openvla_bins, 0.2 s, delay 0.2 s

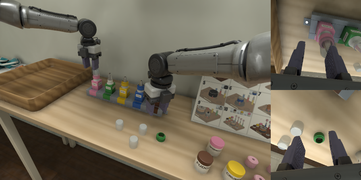R 78 69 526, -6 86 51, 92 -16 37, 46. L -218 -120 702, -4 86 51, 93 22 -29, 39. Base. Camera 422, 6 -86 -51

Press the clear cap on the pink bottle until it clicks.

130 144 127 130 104 114 125 128 122 125 128 128 129 107 128 128 128
